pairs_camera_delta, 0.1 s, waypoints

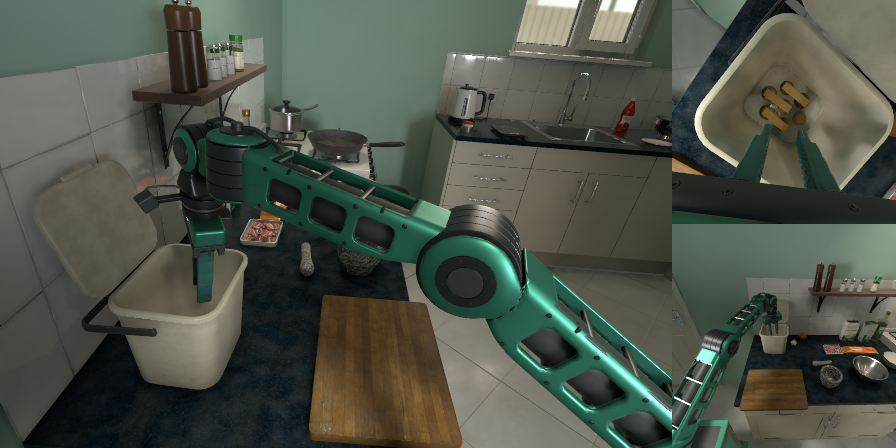R -247 116 707, -19 84 51, -42 -54 73, 38. Camera 1448, 7 -88 -47

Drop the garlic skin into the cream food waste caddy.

position x=+4 y=-16 z=-10 rotation rx=+0.1 ry=+0.0 rz=+0.0 grip=+1
